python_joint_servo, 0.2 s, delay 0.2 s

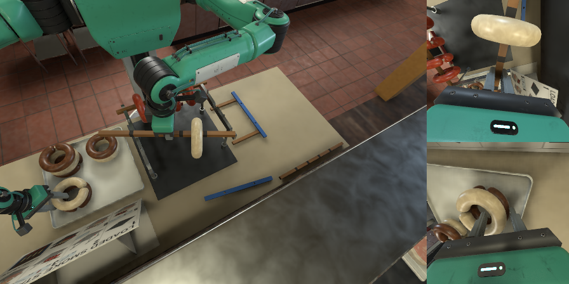R joints 91 71 -125 87 -65 59 166, 503 -498 53, -9 32 -94, 27 -90 -34, 50. L joints 96 9 -85 86 95 -96 143, 569 -61 339, 0 0 -100, 91 -42 0, 13. Torso joints 684. Base. Camera 885 -121 864, -39 27 -88, 45 89 7
right.servo_j([1.596, 1.243, -2.180, 1.520, -1.129, 1.028, 2.902])
right.gripper.move(0.050)
left.servo_j([1.675, 0.164, -1.483, 1.509, 1.663, -1.683, 2.497])
left.gripper.move(0.013)
torso.move(0.684)
base.move(0.000, 0.000, 0.000)

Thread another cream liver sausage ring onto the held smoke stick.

right.servo_j([1.595, 1.242, -2.179, 1.517, -1.126, 1.030, 2.899])
right.gripper.move(0.014)
left.servo_j([1.678, 0.162, -1.484, 1.508, 1.662, -1.686, 2.498])
left.gripper.move(0.000)
